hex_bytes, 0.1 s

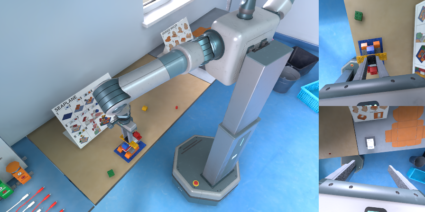R 509 618 1472, 0 100 0, 81 0 59, 128. L -180 1056 707, 0 100 0, -78 1 63, 30. Base. Camera 1168, 0 74 67, 100 0 0

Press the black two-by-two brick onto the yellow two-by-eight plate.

8008008008008008000007F67F48257EE7FD80EFFF800800800
